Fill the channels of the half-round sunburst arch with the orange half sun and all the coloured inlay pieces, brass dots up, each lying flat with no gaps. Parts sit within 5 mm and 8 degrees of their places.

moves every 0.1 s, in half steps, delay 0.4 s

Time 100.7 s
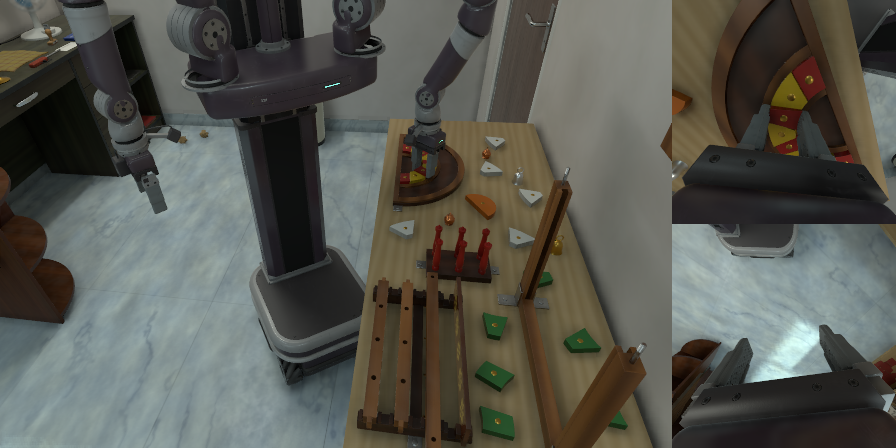C540 R392647455501600500559500419094e400521464 L558675516501600498433502575040e577553509

L500488502502500500500
L498480502
L496480502
L498488500
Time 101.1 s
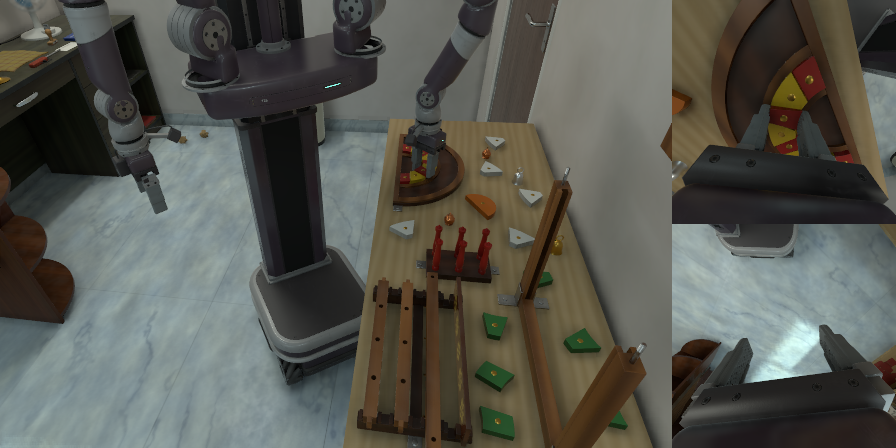C540 R392647455501600500559500419094e400521464 L558675516500600499433501574040e577553508

L500496500
hold
hold
L498506504
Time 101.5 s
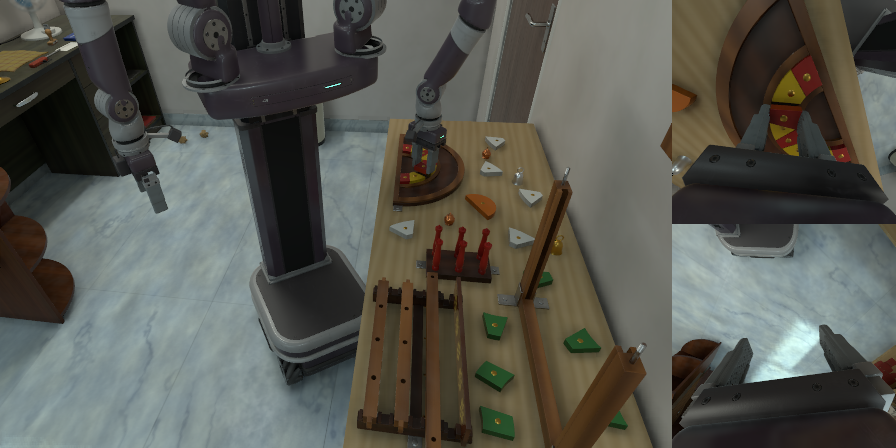C540 R392647455501600500559500419094e400521464 L558672516501600500433501574040e576549508

L496514508500500502500
L496514506
L498510502
L502506496
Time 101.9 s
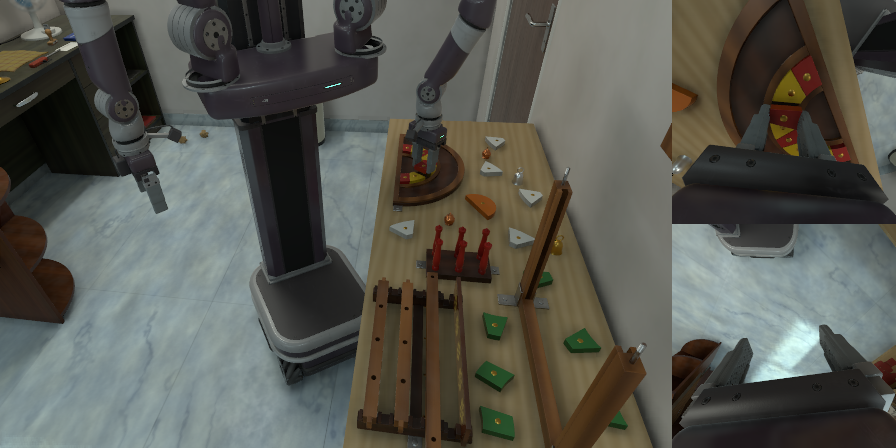C540 R392647455501600500559500419094e400521464 L558672516500600500433501574040e576549508

L504502494
L504500496500502500500
L502502498
hold
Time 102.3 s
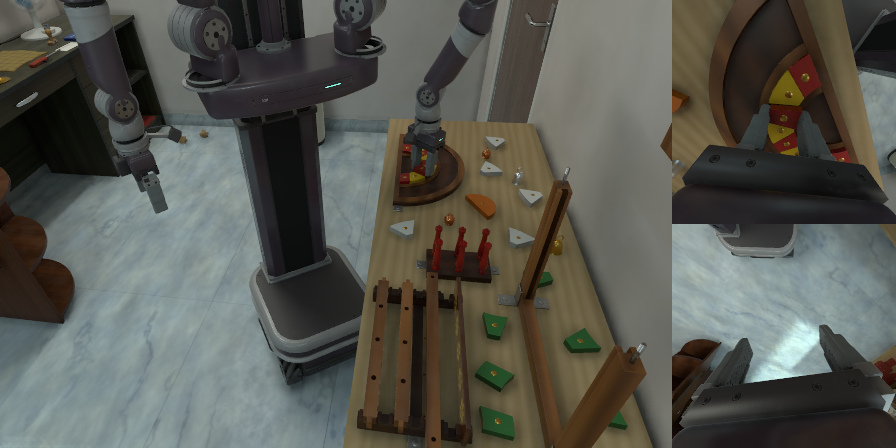C540 R392647455501600500559500419094e400521464 L558675516500600500433500574040e577552508

L500502500
L500504500
hold
hold
